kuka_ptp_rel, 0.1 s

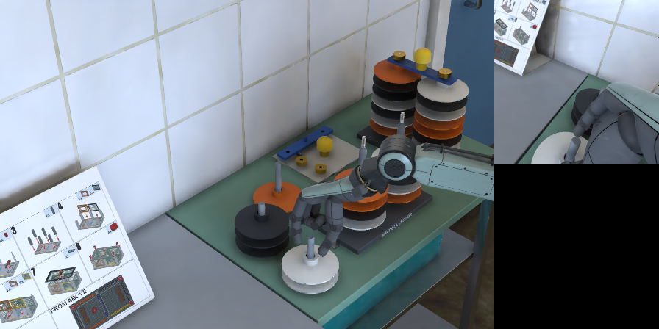R joints -43 -7 103 2 -54 31, 406 364 95, -12 35 -93, 95 32 0, 25, tips 20 25 149, 20 87 150, 8 52 89, -13 48 79. Torso joints 794. Base. Camera -613 1113 1213, 70 -41 -59, -53 -85 -3

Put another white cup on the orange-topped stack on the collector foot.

PTP_REL {A1 0.01, A2 0.03, A3 -0.70, A4 0.03, A5 0.67, A6 -0.04}
GRIP(25.1)
